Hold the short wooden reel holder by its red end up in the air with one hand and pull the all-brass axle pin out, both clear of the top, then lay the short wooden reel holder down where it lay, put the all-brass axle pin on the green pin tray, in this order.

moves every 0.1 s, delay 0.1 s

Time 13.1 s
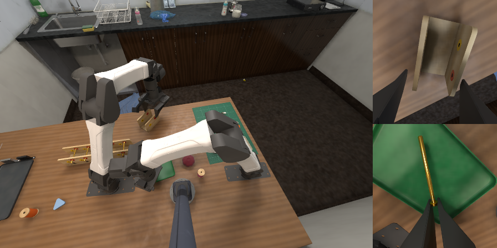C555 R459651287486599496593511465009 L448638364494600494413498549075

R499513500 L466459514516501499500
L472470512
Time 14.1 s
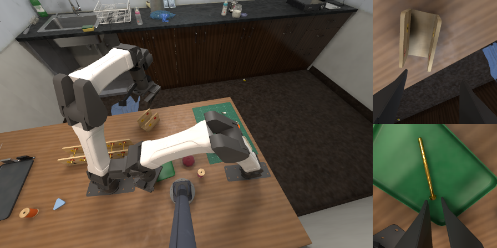C555 R459649287487599496593511465019 L440626367497600507413494549075

R503444499
R505464500
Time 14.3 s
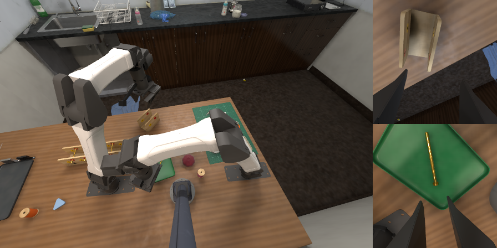C555 R457640287486599495593512466045 L440626367497600507413494550075

hold
hold
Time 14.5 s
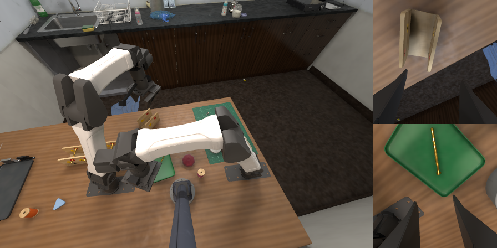C555 R457633287484599494594513467050 L440626367497600507413494550075

hold
hold
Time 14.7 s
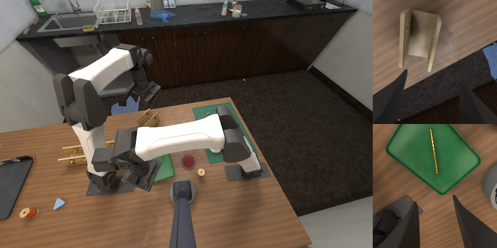C555 R458632287486599494594511467050 L440626367497600507413494550075

hold
hold
